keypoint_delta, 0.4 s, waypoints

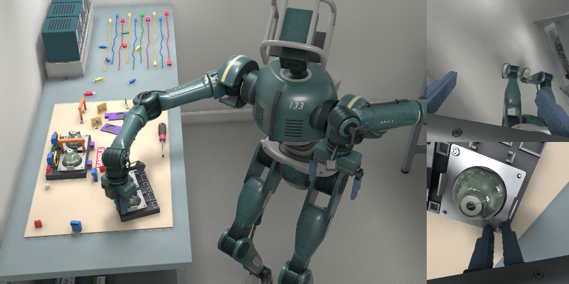R -303 1287 1311, 0 100 0, 79 0 -61, 13. L 308 1015 1116, 0 100 0, -80 0 60, 110. Base. Camera 1339, 0 61 79, 100 1 0

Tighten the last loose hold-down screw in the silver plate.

R500501500510500493490500508 L500500500 B500500500
